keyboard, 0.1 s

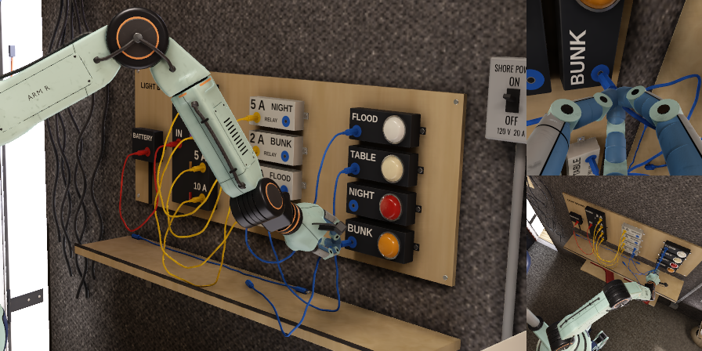R 148 426 1654, 60 44 66, -56 83 -4, 0, tips 0 -2 147, 5 5 148, -5 5 148. Base. Camera 583, 0 18 98, 100 -2 0

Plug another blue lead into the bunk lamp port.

> d2 w1 z70
